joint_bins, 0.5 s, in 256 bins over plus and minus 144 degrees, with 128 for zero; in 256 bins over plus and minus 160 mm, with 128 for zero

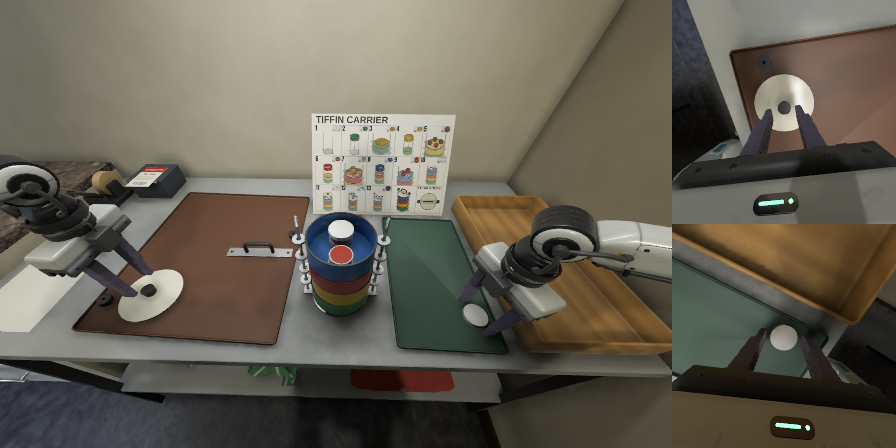R joints 96 71 -112 123 -98 75 -51, 358 -308 18, 0 0 -100, -97 -25 0, 66. L joints 110 78 -118 103 -87 81 -69, 409 434 68, 0 -1 -100, 100 -5 0, 42. Torso joints 380. Base. Head 0 45. Camera 151 0 501, 71 0 -71, 0 -100 0

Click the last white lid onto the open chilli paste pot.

128 128 128 128 128 128 128 81 128 128 128 128 128 128 128 84 128 128 128 128 128 128
